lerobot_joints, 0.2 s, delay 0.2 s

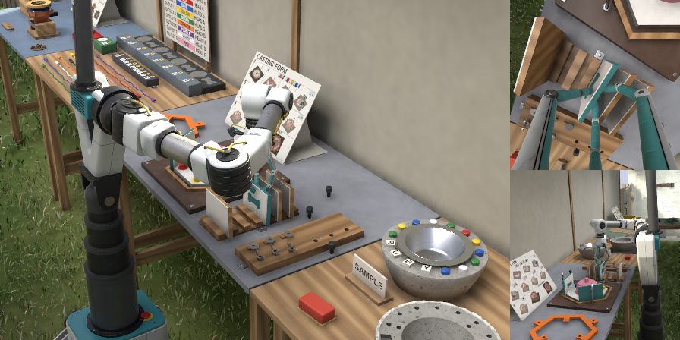R joints 86 82 -75 124 -87 97 -137, 367 -327 94, 0 0 -100, 100 -4 0, 21, tips 0 -9 199, 17 11 199, -17 11 200. Torso joints 310. Base. Camera -640 -1871 1138, 48 74 -47, 84 -55 -1
{"j1.pos": 86.4, "j2.pos": 82.5, "j3.pos": -74.7, "j4.pos": 123.6, "j5.pos": -86.8, "j6.pos": 97.1, "j7.pos": -136.7, "grip.pos": 12, "thumb_x.pos": 0.0, "thumb_y.pos": -9.4, "thumb_z.pos": 198.9, "index_x.pos": 17.5, "index_y.pos": 11.1, "index_z.pos": 199.2, "middle_x.pos": -17.4, "middle_y.pos": 11.1, "middle_z.pos": 200.1, "t1.pos": 310.0, "forward.pos": 0.0, "left.pos": 0.0, "turn_left.pos": 0.0}

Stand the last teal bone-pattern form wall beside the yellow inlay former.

{"j1.pos": 87.3, "j2.pos": 82.2, "j3.pos": -73.9, "j4.pos": 123.5, "j5.pos": -85.8, "j6.pos": 98.5, "j7.pos": -136.5, "grip.pos": 3, "thumb_x.pos": 0.0, "thumb_y.pos": -2.6, "thumb_z.pos": 196.7, "index_x.pos": 16.5, "index_y.pos": 1.0, "index_z.pos": 197.5, "middle_x.pos": -16.3, "middle_y.pos": 1.1, "middle_z.pos": 199.0, "t1.pos": 310.0, "forward.pos": 0.0, "left.pos": 0.0, "turn_left.pos": 0.0}
